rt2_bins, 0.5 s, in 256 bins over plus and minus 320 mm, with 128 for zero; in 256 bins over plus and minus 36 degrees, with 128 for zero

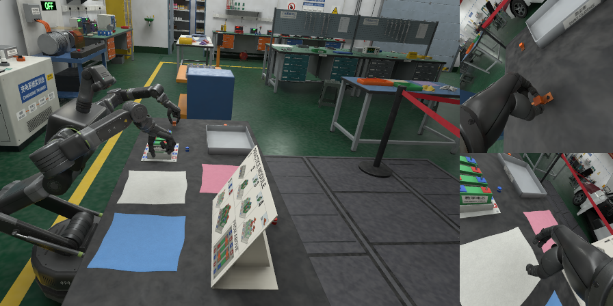R 500 -260 963, 0 0 -100, 82 57 0, 49, tips 14 15 124, 24 79 125, 6 79 125, -10 40 66, -22 39 60. L 479 449 834, 0 0 -100, -99 -12 0, 7, tips 15 -31 124, 16 -61 125, 7 -45 63, -10 -43 56, -22 -42 51. Base. Camera 674 -1367 1513, 9 90 -44, 100 -6 8

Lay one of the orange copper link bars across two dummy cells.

0 128 128 128 128 128 128 125 128 128 128 128 128 128 128 128 128 128 128 128 128 128 128 128 113 156 128 128 128 255 128 128 128 128 128 128 128 128 128 128 128 128 128 128 128 128 128 128
